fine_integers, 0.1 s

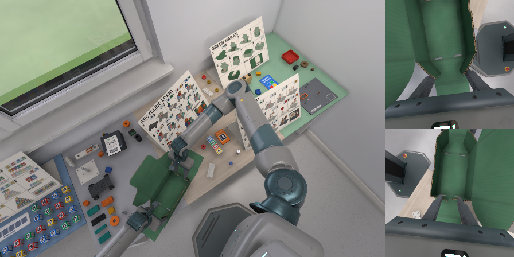R 474 -170 87, -3 27 -96, 100 0 -3, 50. L 468 73 24, 1 -18 -98, -100 -2 0, 87. Base. Camera 211 -48 1197, 29 -31 -91, -84 -54 -8
47403,-16986,8695,-20667,-20548,-2493,5005,46841,7345,2405,21515,-21009,1997,8669,0,0,0

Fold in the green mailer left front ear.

47356,-17000,8187,-20696,-20515,-2368,5053,47082,5045,2315,21810,-21201,1497,8146,-5,2,-1
